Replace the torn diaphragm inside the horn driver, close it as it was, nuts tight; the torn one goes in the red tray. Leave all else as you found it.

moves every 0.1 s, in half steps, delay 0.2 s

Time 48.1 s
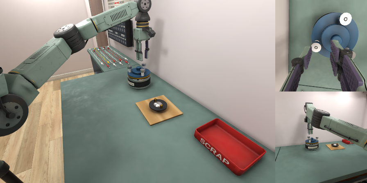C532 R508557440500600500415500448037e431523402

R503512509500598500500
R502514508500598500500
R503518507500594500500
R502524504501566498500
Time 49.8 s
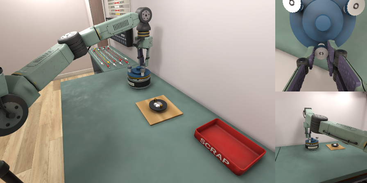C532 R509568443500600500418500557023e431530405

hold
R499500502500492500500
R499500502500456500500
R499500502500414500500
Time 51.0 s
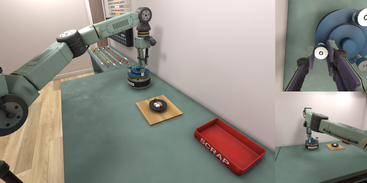C532 R509568443500600500425500434023e430529404

R500500500500392500500
R500500500500390500500
R500500500500392500500
R502500501500392500500
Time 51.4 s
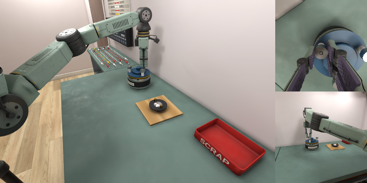C532 R509568443500600500505500400023e430527404

R501500503500388500500
R501500503500388500500
R501500503500390500500e500500500
R499500502500392500500
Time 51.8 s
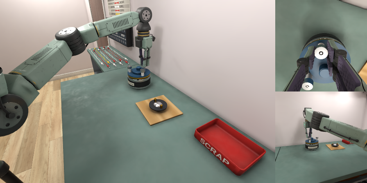C532 R509568443500600499576500435023e431526404

R499500502502388501500
R499500502502388501500
R499500502500392500500
R499500502500392500500
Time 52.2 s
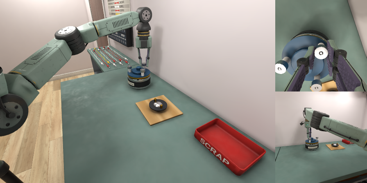C532 R509568443500600500600500509023e430525403

R499500502502392501500
R499500502502390501500
R499500502500388500500
R499500502500396500500
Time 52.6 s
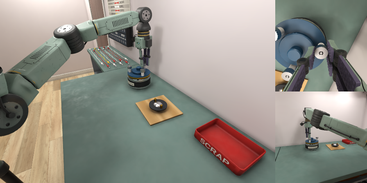C532 R509568443500600500564500577023e430524403

R497500501500436500500
hold
hold
R497500501499500502500
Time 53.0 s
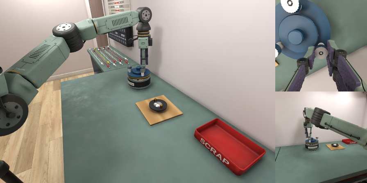C532 R509567443501600500509500600023e430522402

hold
hold
R497496501500500500510
R497492501500508500507
R497492501500548500500
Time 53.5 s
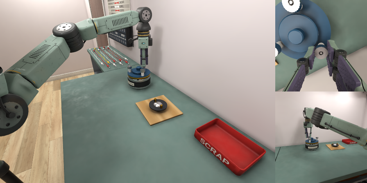C532 R509567443500600500509500600023e430522402

R500496500500590500500
R503500499499610502500
R500500500502612501500
R500500500500612500500
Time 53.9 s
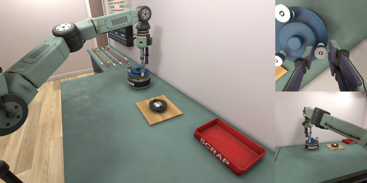C532 R509566443501600500541500591030e430522402

R500500500500614500500
R500502500500614500500
R500500500500616500500
R500500500500616500500
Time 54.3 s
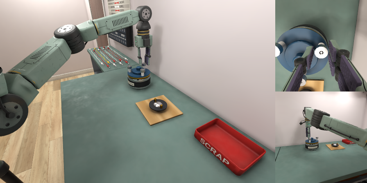C532 R509566443500600500595500532030e431524403

R500500500500614500500
R500500500500614500500
R500500500500614500500
R500500500500614500500
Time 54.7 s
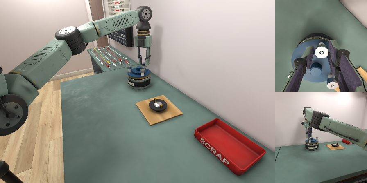C532 R509566443500600500587500451030e431525403

R500500500500614500500
R501500498500614500500
R500500500500614500500
R500500500500612500500
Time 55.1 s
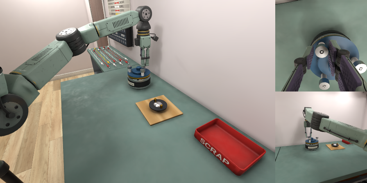C532 R509566443500600500522500402030e431527404

R500500500500614500500
R500500500500614500500
R500500500500612500500
R500500500500612500500
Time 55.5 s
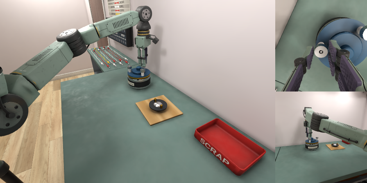C532 R509566443500600500442500419030e431528404

R500500500500612500500
R500500500500614500500
R500500500500614500500
R500500500500614500500
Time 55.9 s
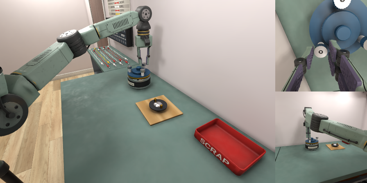C532 R509566443500600500401500488030e431529404

R500502500500606500500
R500502500500566500500
R500500500500524500500
hold
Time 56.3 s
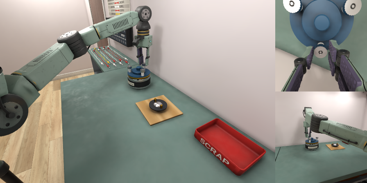C532 R509566443500600500424500565030e431530405

R500500500500500500488
hold
hold
hold
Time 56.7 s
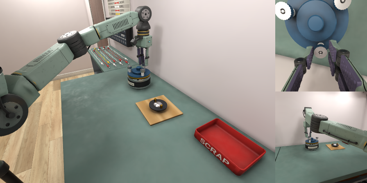C532 R509566443500600500431500572029e431530405

R499500502500492500500
R499500502500454500500
R499500502500412500500
R499500502500388500500
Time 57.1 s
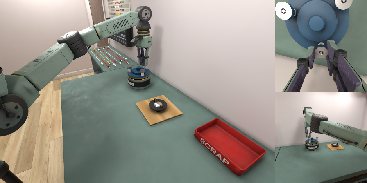C532 R509566443500600500431500572023e431530405

R499500502499382502500
R499500502499386502500
R499500502500384500500
R499500502502386501500
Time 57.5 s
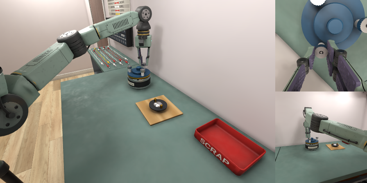C532 R509566443500600500402500518023e431529404

R499500502500384500500
R499500502500386500500
R499500502500386500500e502502501
R499500502500386500500
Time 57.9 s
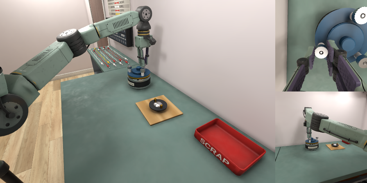C532 R509566443500600500428500430023e431528404

R497500501500386500500
R497500501500386500500
R497500501499386502500
R499500502499386502500
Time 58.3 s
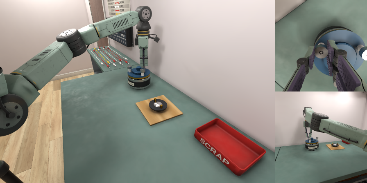C532 R509566443501600500503500400023e431528404

R500500500500388500500
R500500500500384500500
R500500500500386500500
R500500500500388500500
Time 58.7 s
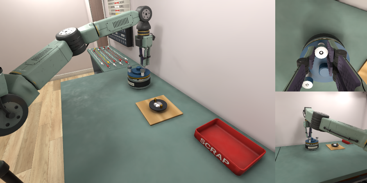C532 R509566443500600500576500435023e431526404

R500500500500386500500
R500500500500386500500
R500500500500388500500
R500500500500388500500
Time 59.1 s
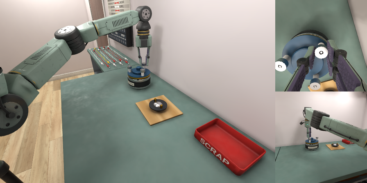C532 R509566443500600500600500503023e430525403

R500500500500388500500
R499500502500386500500
R499500502500394500500
R499500502500430500500
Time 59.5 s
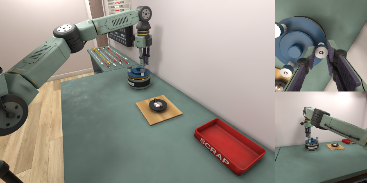C532 R509566443500600500556500583023e430523403

hold
R499500502500496500500
hold
R499500502500500500510
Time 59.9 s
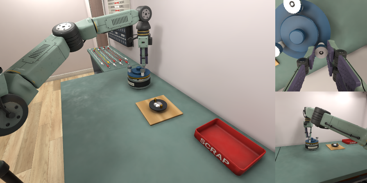C532 R509566443500600500510500600023e430521402

R499500502500500500507
hold
hold
R501498498500508500500
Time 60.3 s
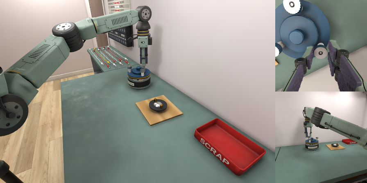C532 R509566443500600500509500600030e430521402

R501498498500546500500
R500500500500588500500
R500502500500610500500
R500500500500616500500
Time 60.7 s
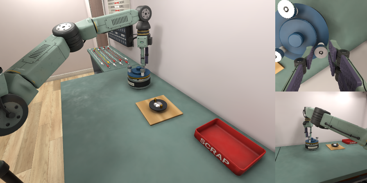C532 R509566443500600500531500595030e430522402

R500500500502612501500
R502500501500612500500
R500500500500614500500
R500500500500612500500
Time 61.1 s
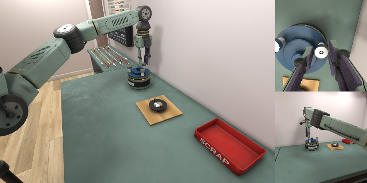C532 R509566443500600500586500550030e430523403

R500500500500614500500
R500500500500614500500
R500500500500614500500
R500500500500614500500
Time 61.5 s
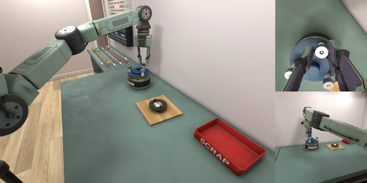C532 R509566443500600500592500460030e431525403

R500500500500612500500
R500500500501612498500
R501500498501614498500
R500500500500614500500
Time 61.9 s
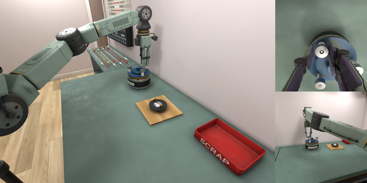C532 R509566443500600500532500405030e431526404

R500502500500614500500
R500502500500616500500
R500500500500612500500
R500498500500614500500
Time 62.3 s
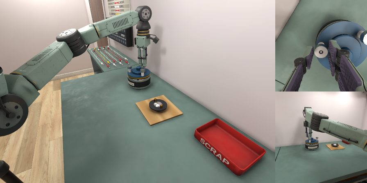C532 R509566443500600500451500413030e431528404

R500500500500612500500
R500500500500616500500
R500500500500614500500
R500500500500614500500
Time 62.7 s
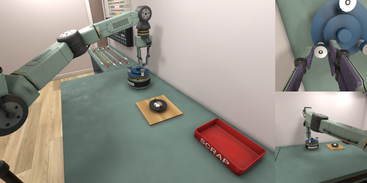C532 R509566443500600500405500468030e431529404

R500500500500614500500
R502500501500604500500
R500500500500568500500
R500500500500526500500
